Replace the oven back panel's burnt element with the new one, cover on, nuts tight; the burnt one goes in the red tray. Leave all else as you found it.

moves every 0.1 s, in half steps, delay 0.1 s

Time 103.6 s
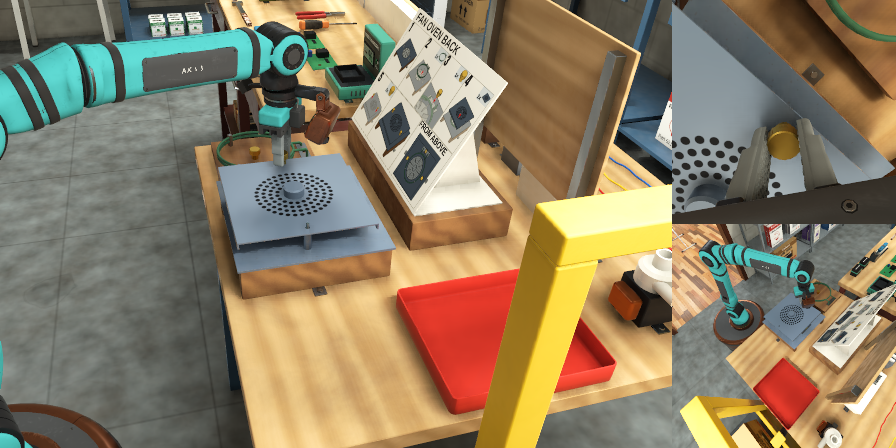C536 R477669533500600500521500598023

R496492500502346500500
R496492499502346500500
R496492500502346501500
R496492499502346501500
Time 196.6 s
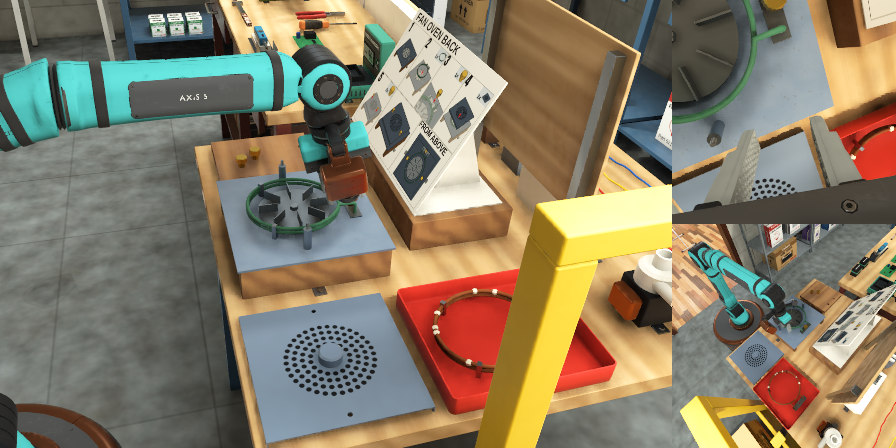C536 R508657481524597507594475523044

R471498341473400479500
R471502340470400485504
R471504340468400487500
R470518344466400489504
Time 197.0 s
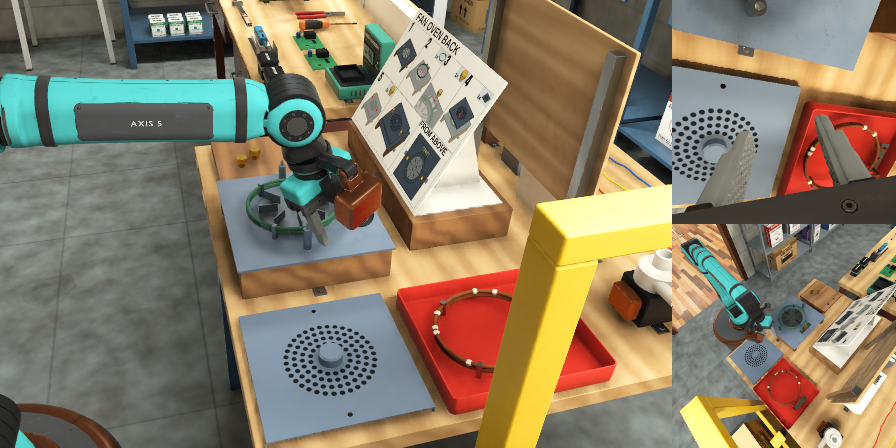C536 R504657456530595509564473572052

R471538351467400490500
R474568370466402492504
R479596394467404491500
R483606424470414492500
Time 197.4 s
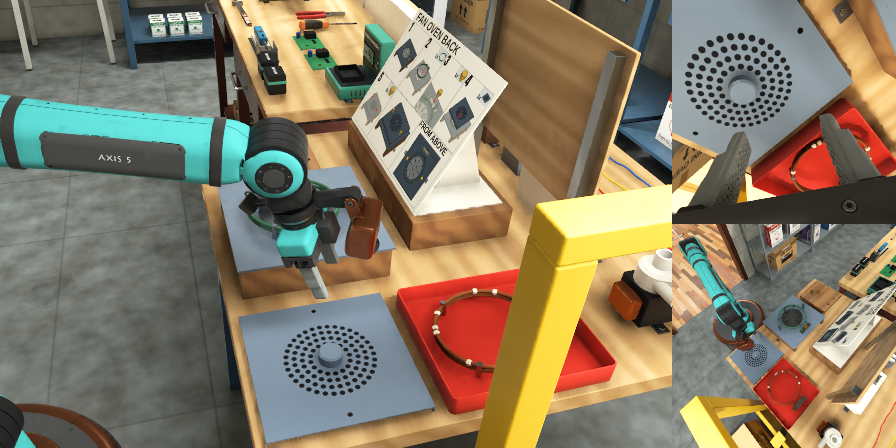C536 R500664433530595509515486598060

R488600449475428494500
R491572470482450495500
R494540485490472497500
hold
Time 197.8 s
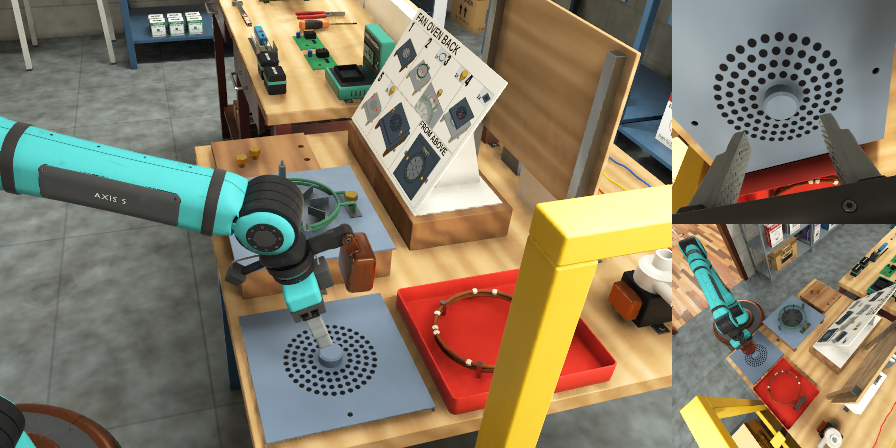C536 R499679425530595508477499597060

hold
hold
hold
R506520502
R512542503
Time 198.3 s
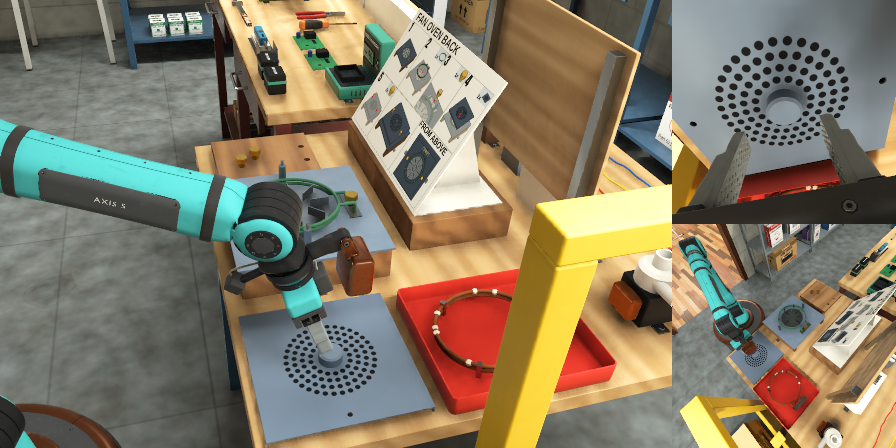C536 R499681424531595508474500597060

R517558505
R517560507
R515550506
R511542505
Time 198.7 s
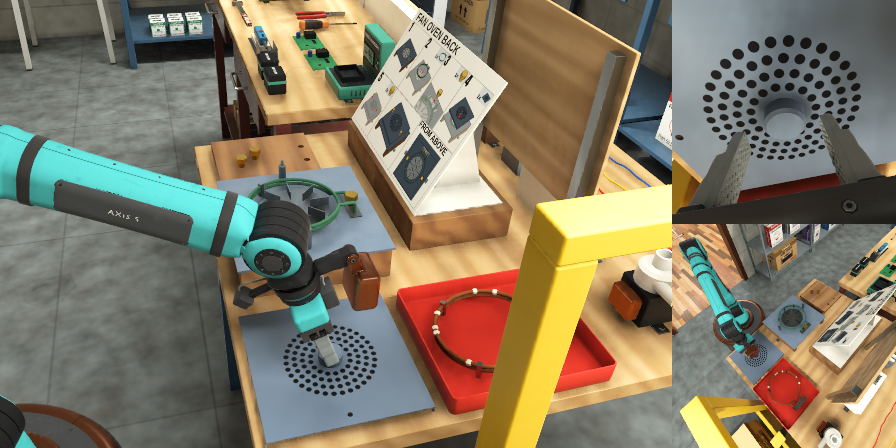C536 R502689425530595508474500597060

R508530502
R504516501
R500506500
hold
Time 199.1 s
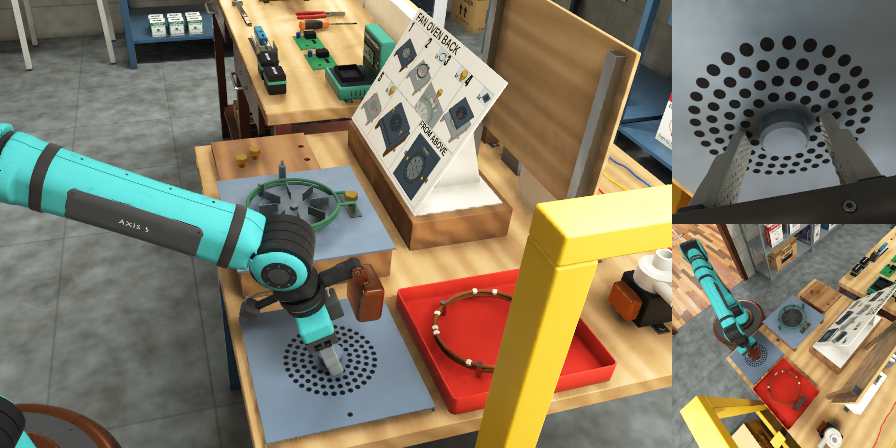C536 R503694425530595508474500597060

hold
R498498499500498500460
R498498499500498500460
R498498499500500500460
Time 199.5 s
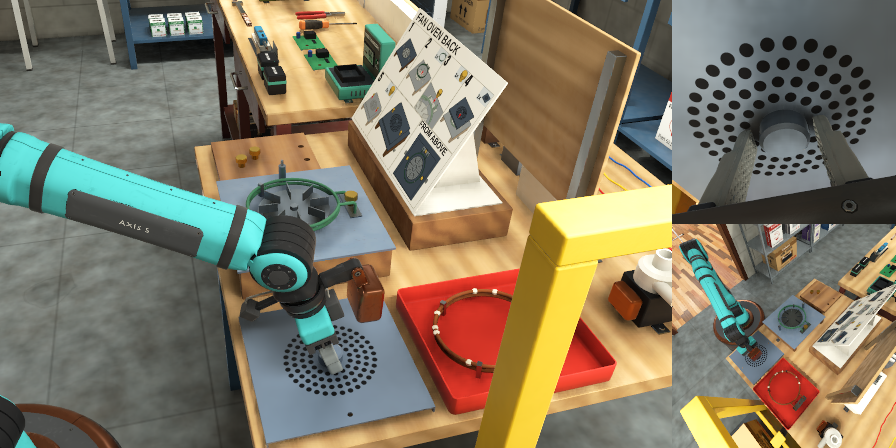C536 R503695425530595508474500596040

R498498501500500500490
R498498501500500500490
R498498501500500500490
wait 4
R498470501
R497442503
R495400511
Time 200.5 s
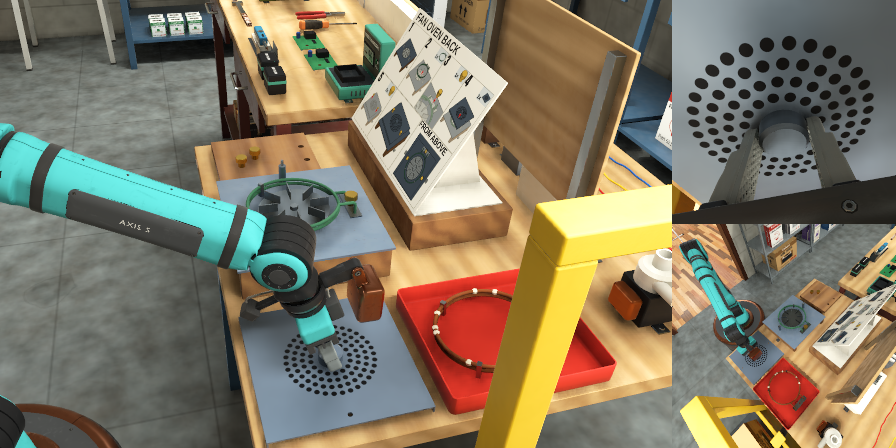C536 R503695426530595508474500596039

R491370518
R490352528
R488348538
R485366564
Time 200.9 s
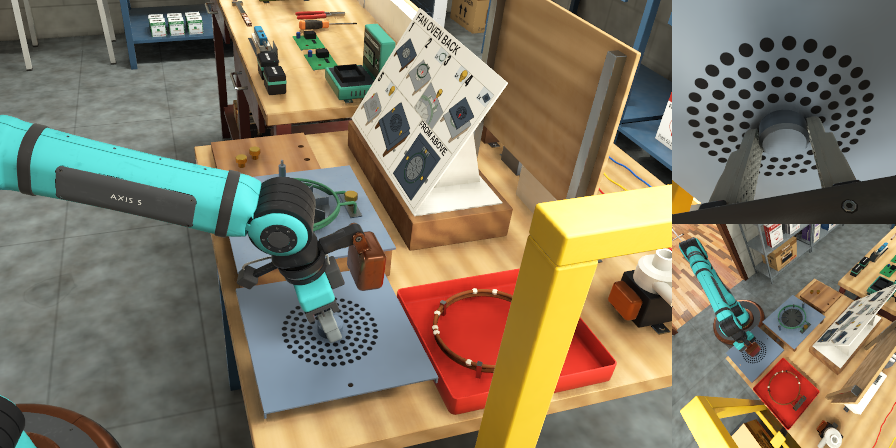C536 R502678428530595508474500596039

R476390595
R468428624
R463460643
R461484653
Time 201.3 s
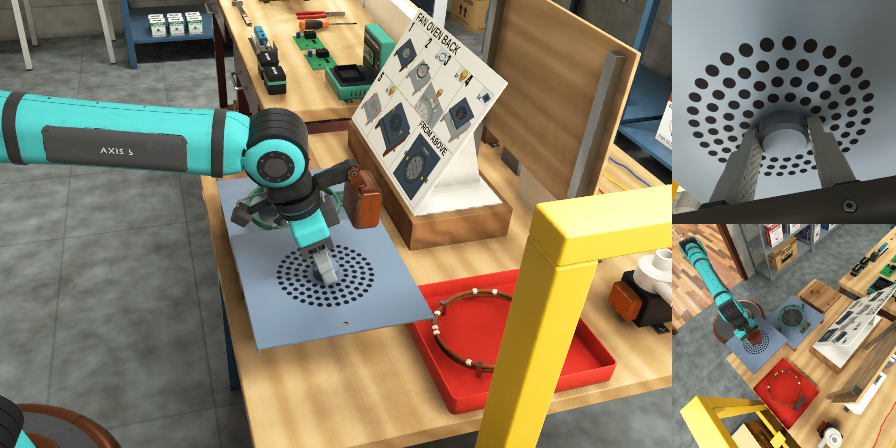C536 R500659440530595508474500597039

R462494656
R460496657
R460496657
R459496659
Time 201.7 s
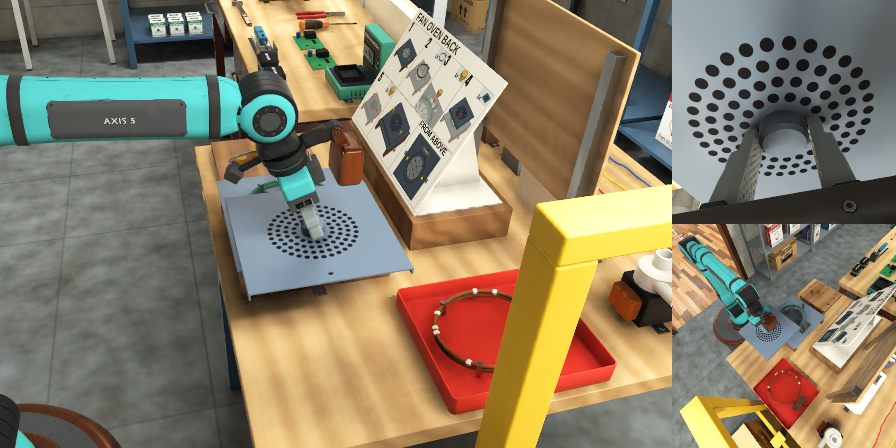C536 R494658464530595508474501597039

R460500657
R461508653
R464520642
R471530616
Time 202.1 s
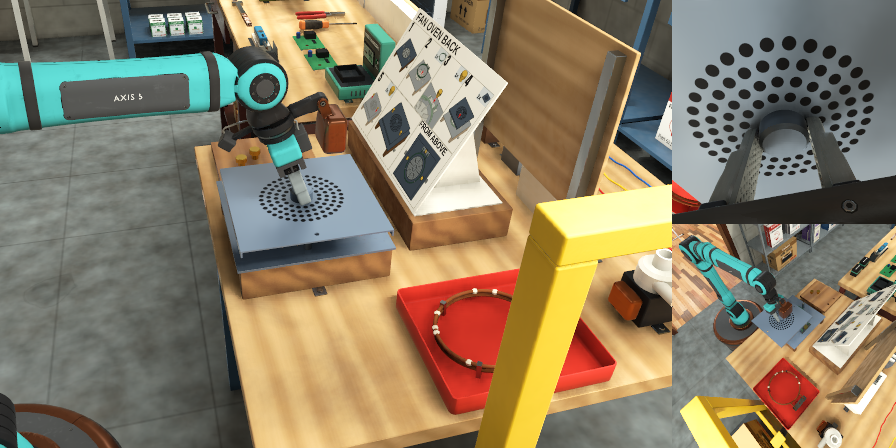C536 R488658489530595508474501597039

R477536585
R486528550
hold
hold
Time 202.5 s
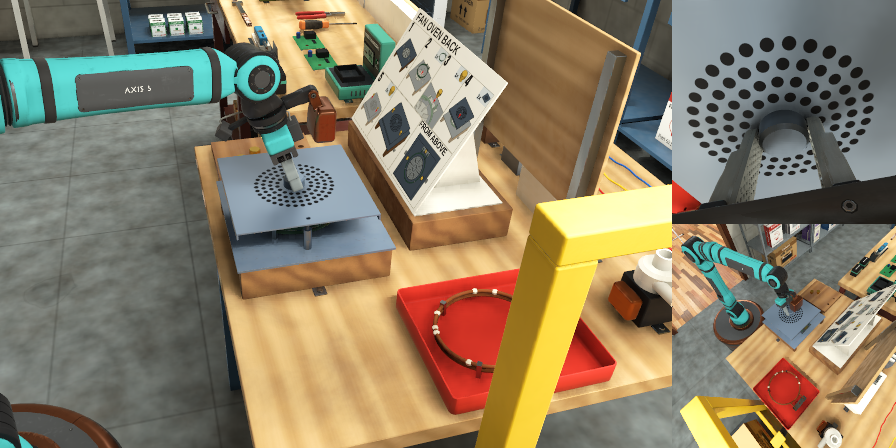C536 R485664505530595508474500596039

hold
hold
R498506499
R498516499
R498524499
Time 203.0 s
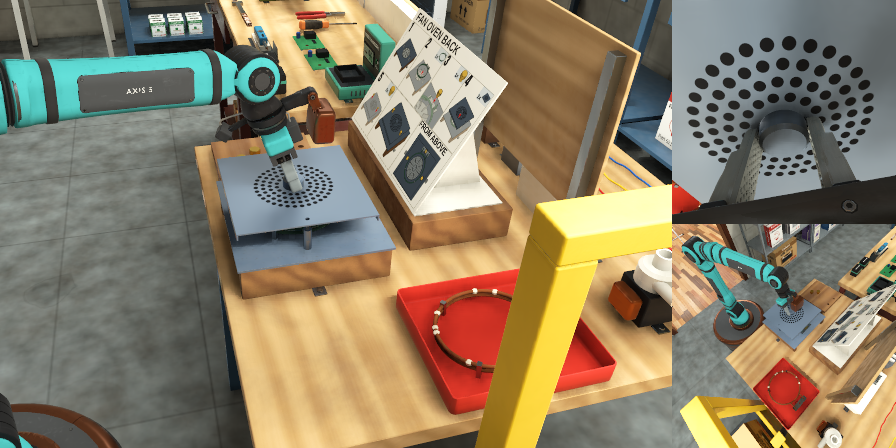C536 R484665506530595508474500596039

R498526499
hold
hold
R498498499
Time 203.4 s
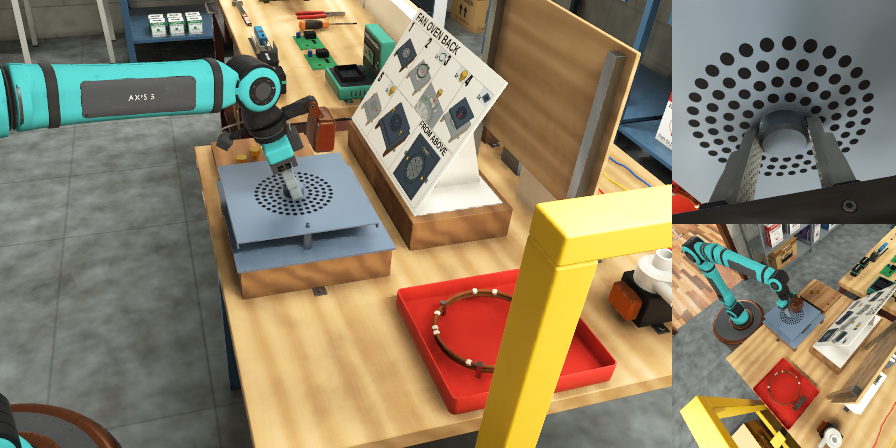C536 R485669506530595508474500596039

hold
R498498499
hold
hold
R498500499500502500519
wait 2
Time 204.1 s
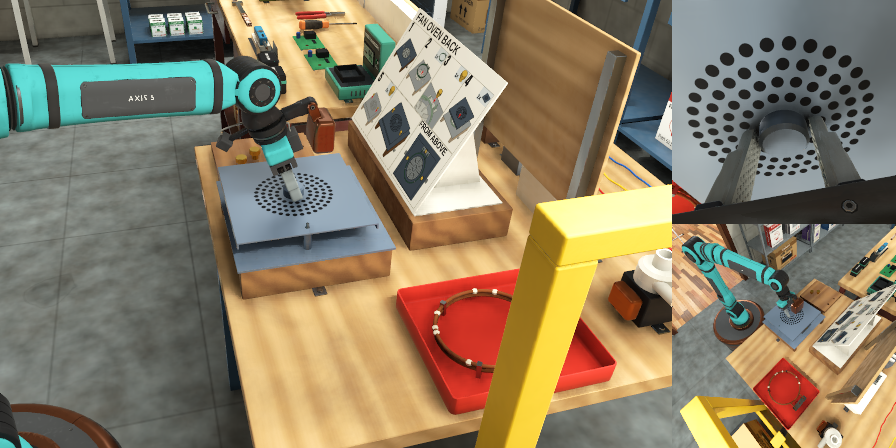C536 R484669506530595508474500597054

R498500499500500500500
R496494499
R488468499
R478438506500498500500
R461418537502488501497
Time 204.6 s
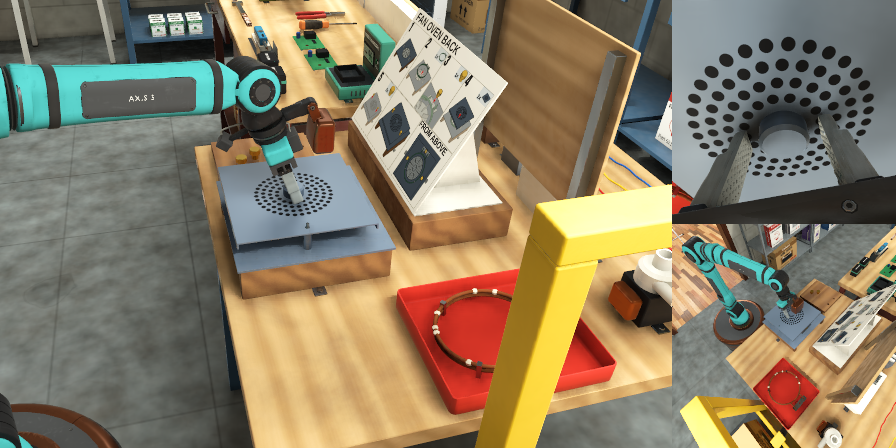C536 R484669506530595508474500597058

R448418577503476503500
R438440618507466506500
R431462644506462506496
R427480654504462506500
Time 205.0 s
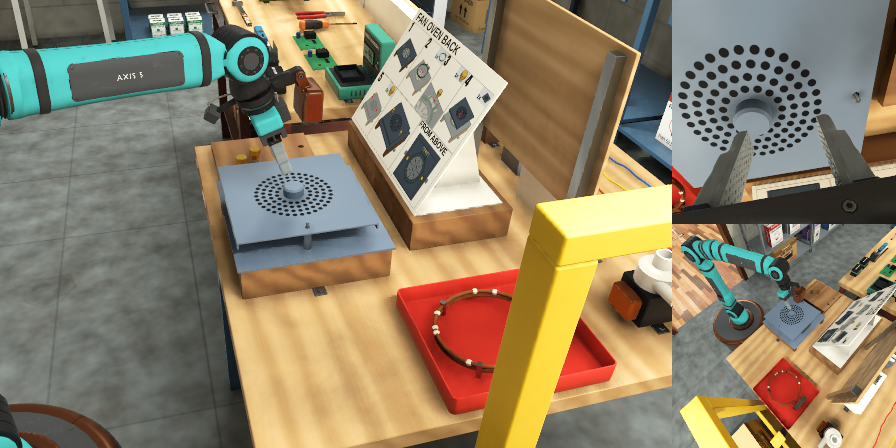C536 R479658513529595511467499594055

R425490657501462507500
R422498656493462510500
R424506652485462515496
R424528646478462517500
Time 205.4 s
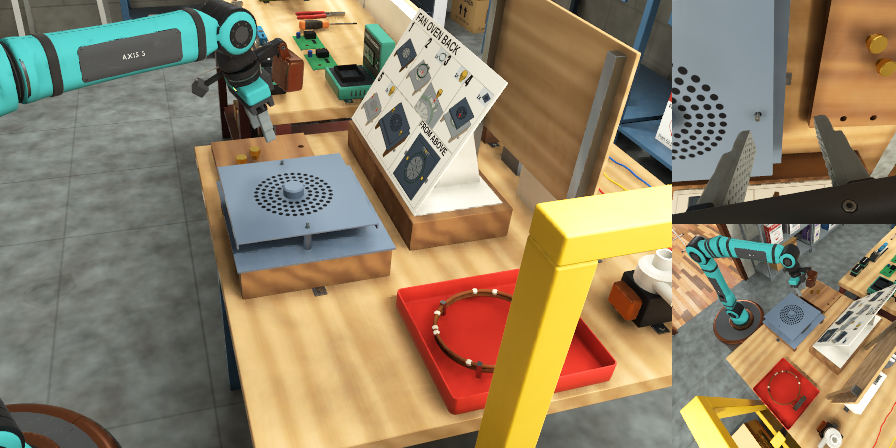C536 R466655540522596518447496584051

R430552634476462520500
R441588611477462520500
R452612586477462520497
R466614556482468519500
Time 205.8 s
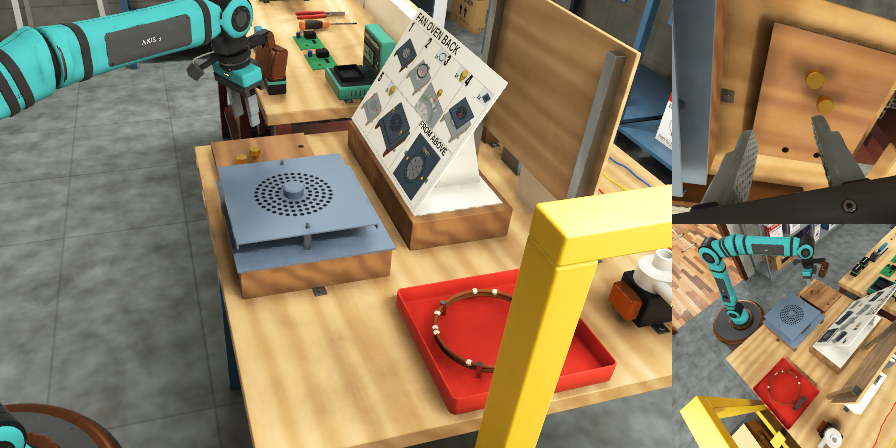C536 R455661561510599509430501572047

R478598535487474515500
R487560516
R494530505
hold
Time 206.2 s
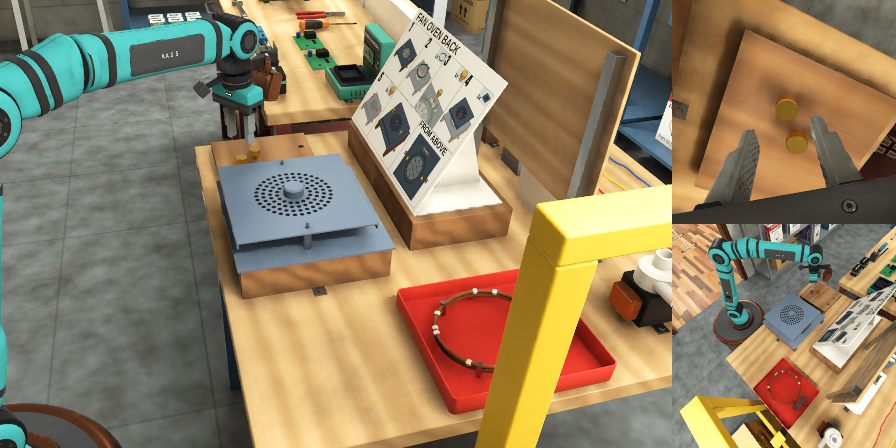C536 R451677569501600500420500560044

hold
R499498498
hold
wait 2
R500496497
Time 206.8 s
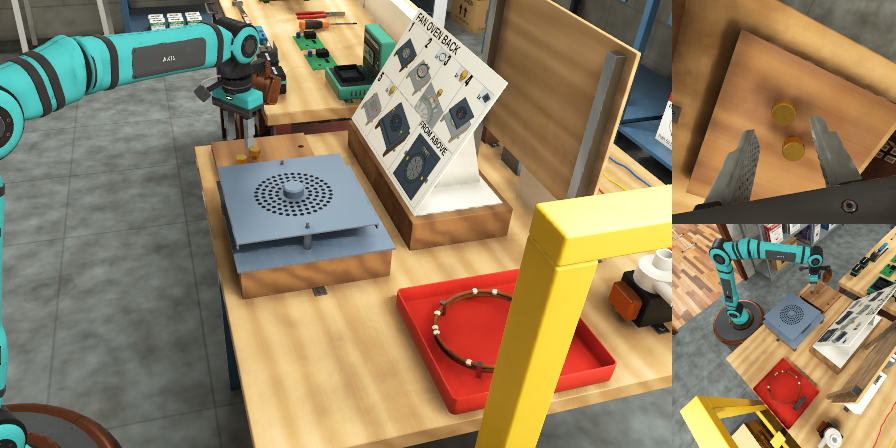C536 R451679570500600500420500559044

R502496496
hold
R500498497
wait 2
R498518497
R498540497
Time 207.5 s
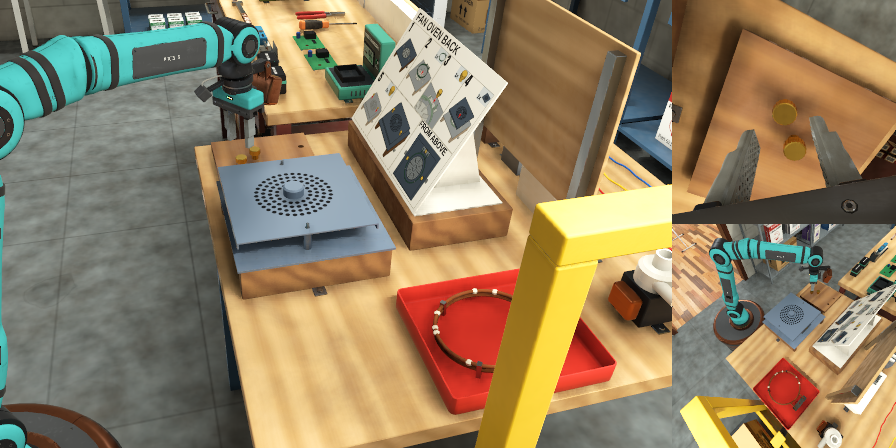C536 R451679569500600500420500559044

R496556498
R497558500
R499550498
R499540498
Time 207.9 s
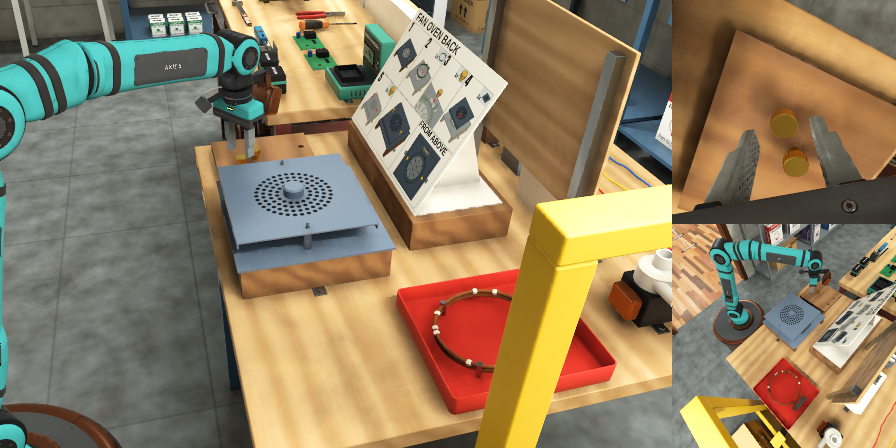C536 R450686569500600500420500559044

R500528497
R499516498
hold
hold
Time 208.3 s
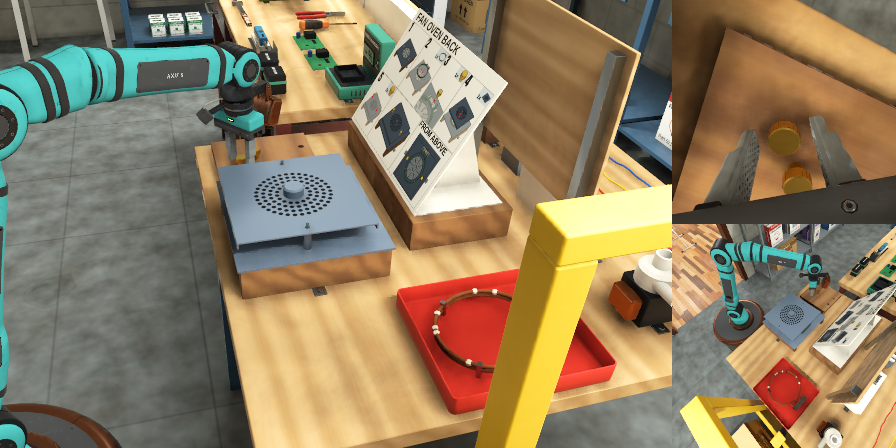C536 R451692569500600500420500559044

hold
R500498497500500500460
R500498497500500500460
R500498497500500500471
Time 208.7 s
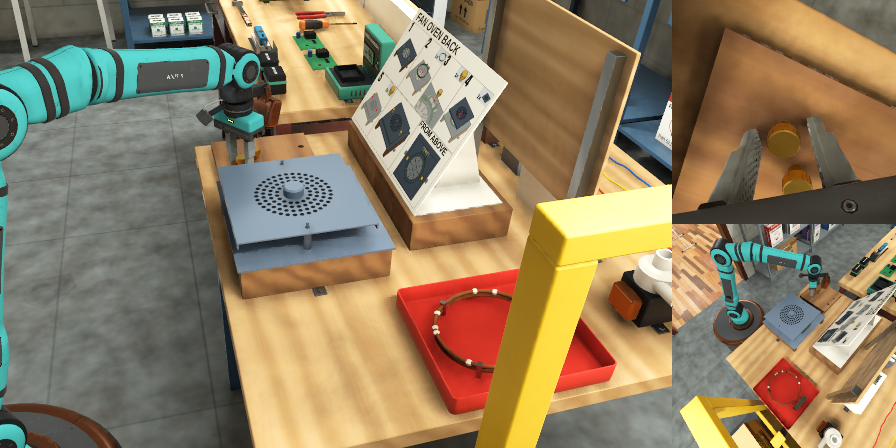C536 R450692569500600500420500559029

hold
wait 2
R500470497500486500500
R502442493500468497500
R506406491502434496500
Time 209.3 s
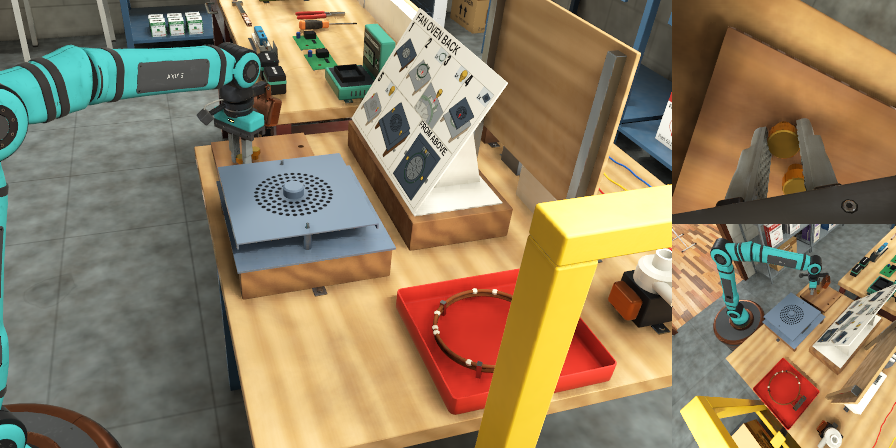C536 R451691569500600500418500557023

R510386486505404492500
R515376481505382493500
R521374475503374490500
R527380462502370489500
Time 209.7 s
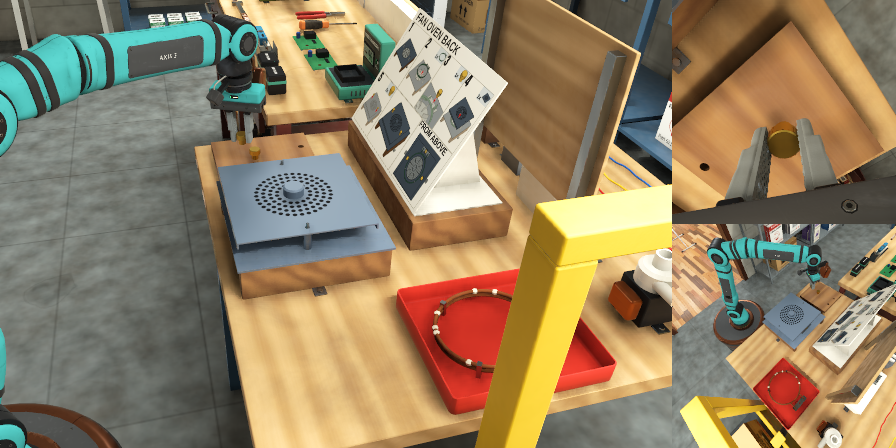C536 R452677568503600502402502518023

R537394448500370488500
R550424429500372486500
R561454414498374487500
R568478403494374490500
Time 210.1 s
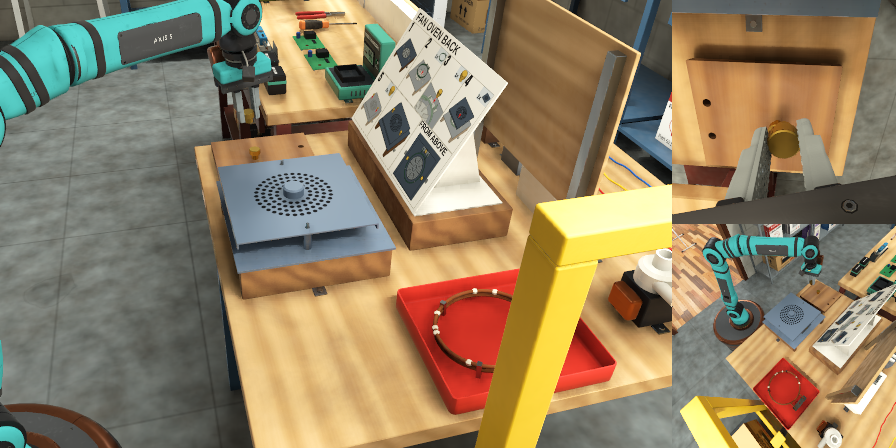C536 R459659559506600507419509443023

R569492399490374494500
R568506398486374499500
R567518399483376503500
R555528412484388504500
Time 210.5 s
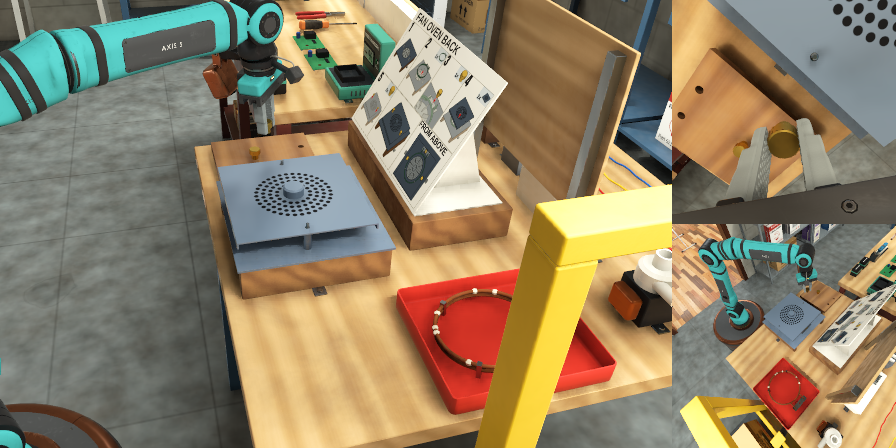C536 R469658544505600506474507404023

R542536429487406504500
R525530456490436504500
hold
hold
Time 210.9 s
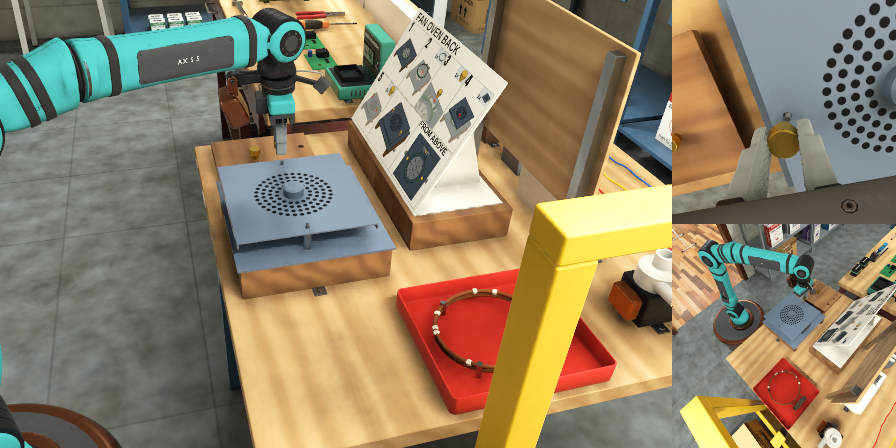C536 R476663533500600501523501403023

R499500498
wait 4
R498498499
hold
hold
R498508499
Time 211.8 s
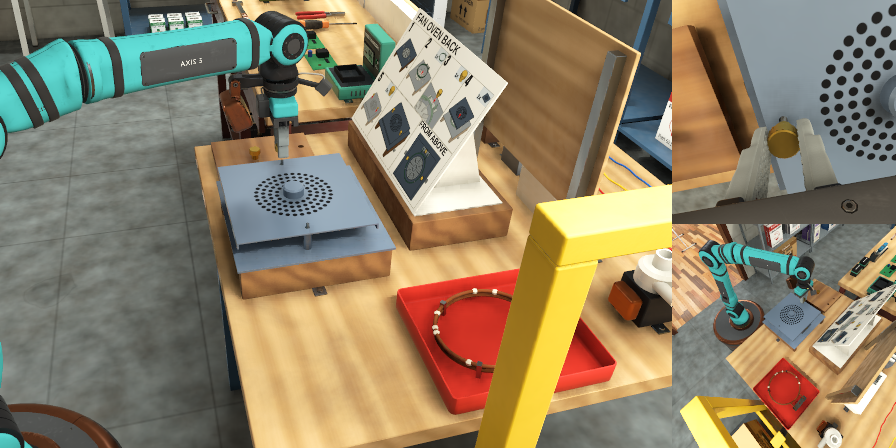C536 R477664533500600500526500403023

R498518499
R498526499
R498524499500506500500
R498516499500546500500
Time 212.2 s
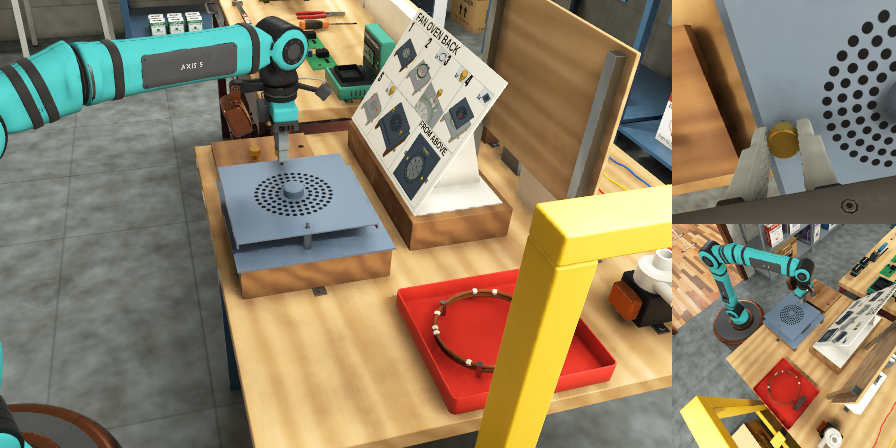C536 R477667533500600500526500403023

R498508499500592500500
R498502500500628500500
R498502500500646500500
R498502500500650500500
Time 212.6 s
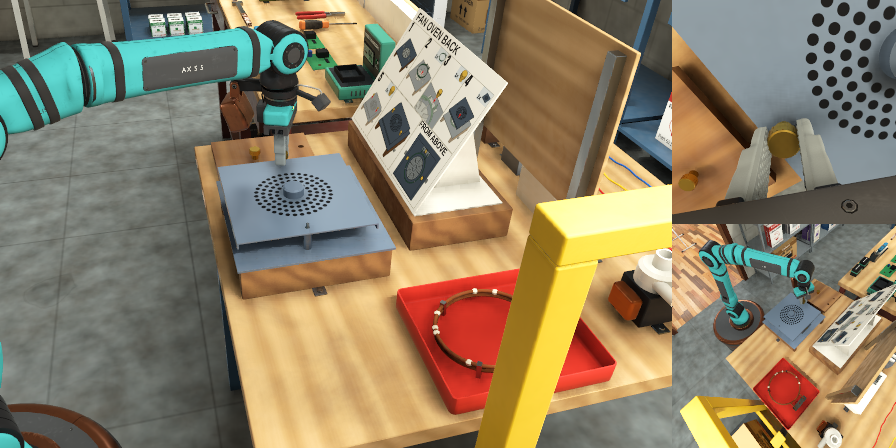C536 R477668533500600500479500402023

R497502499500652500500
R497502499500654500500
R497502500500654500500
R498502499500654500500
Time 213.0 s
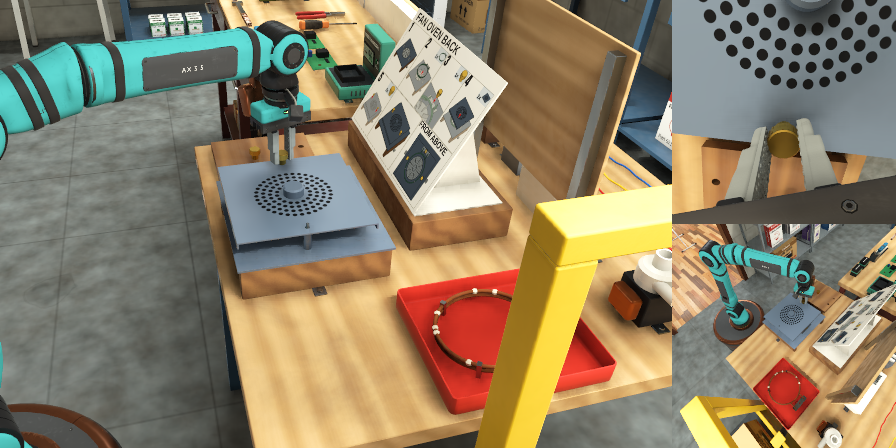C536 R477668533500600500414500449023

R498500499500654500500
R498500500500654500500
R498500500500654500500
R498500498500652500500
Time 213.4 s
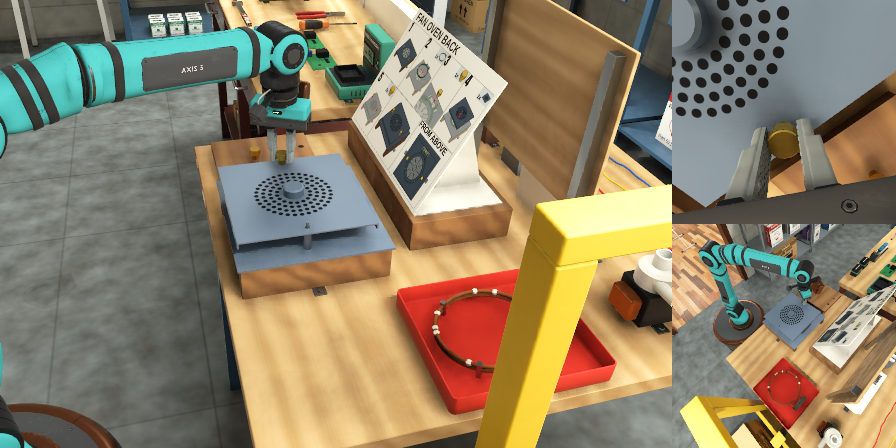C536 R477668533500600500405500530023

R497500499500652500500
R497500500500652500500
R497500500499654501500
R498500499500654500500
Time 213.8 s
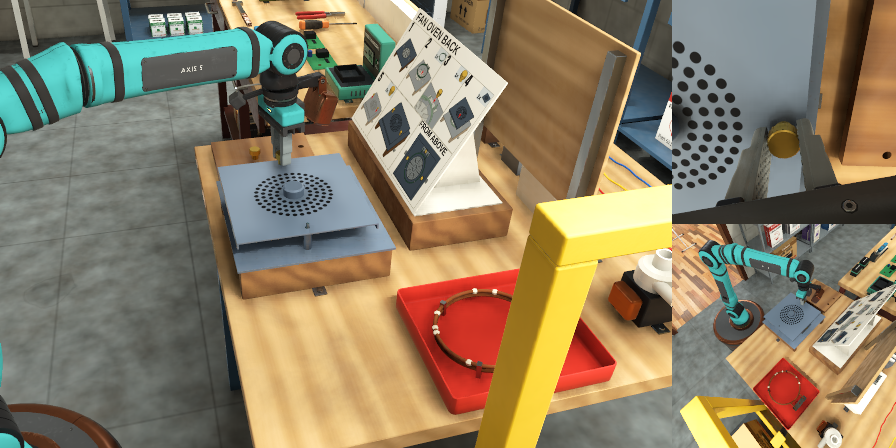C536 R477668533500600500458500591023

R498500499500654500500
R498500500500654500500
R498500500500654500500
R497500499500654500500
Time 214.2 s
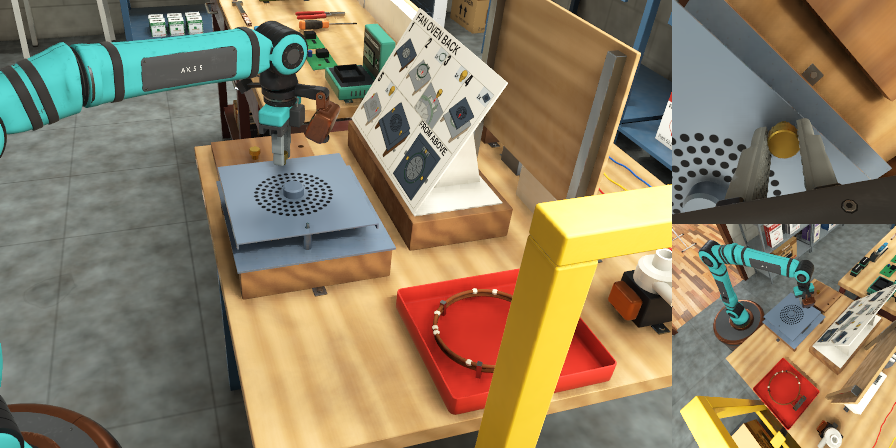C536 R477668533501600500539500592023

R497500499500652500500
R497500500500652500500
R497500500500652500500
R498500499500654500500
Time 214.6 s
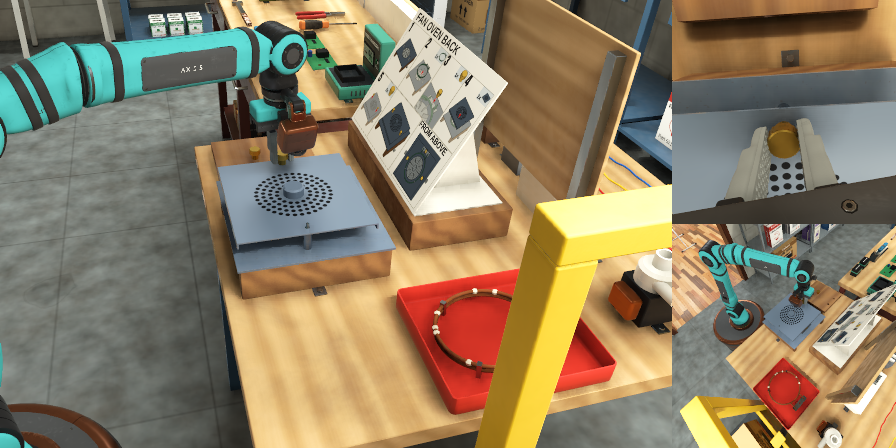C536 R477668533501600500595499533023

R498500500500646500500
R498500500500608500500
hold
hold
